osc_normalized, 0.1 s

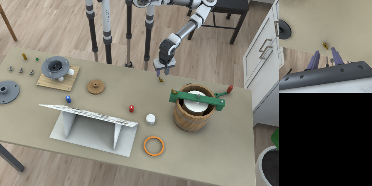R 541 -19 70, 0 0 -100, -24 -97 0, 40. Base. Camera 1238 -642 1278, -45 31 -84, 51 86 4

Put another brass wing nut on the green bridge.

[0.000, 0.000, -0.023, 0.000, 0.000, 0.000, 0.28, 0.000, 0.000, 0.000]
